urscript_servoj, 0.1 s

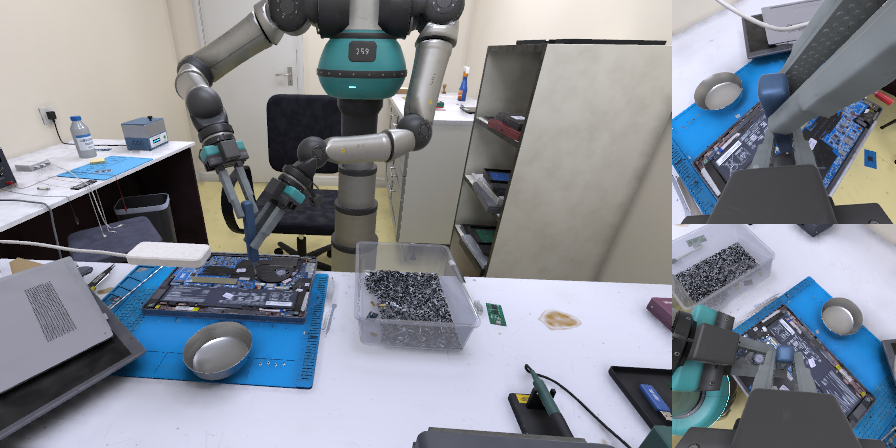R joints 5 62 -25 112 67 -51 -17, 389 -221 182, 40 41 -82, 70 -71 -1, 19. L joints 21 -4 -62 78 2 -48 22, 390 -214 112, 51 -51 -70, -71 -71 0, 19. Torso joints 363. Camera 992 -1 472, -89 -6 -46, -7 100 1
servoj([0.0864, 1.0817, -0.4361, 1.9568, 1.1724, -0.8928, -0.3052]) # right
rq_move(194) # right
servoj([0.3714, -0.0686, -1.0811, 1.3596, 0.0265, -0.8358, 0.3839]) # left
rq_move(194) # left
set_torso([0.363])

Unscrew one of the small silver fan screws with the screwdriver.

servoj([0.0856, 1.0817, -0.4354, 1.9570, 1.1731, -0.8906, -0.3058]) # right
rq_move(251) # right
rq_move(255) # left
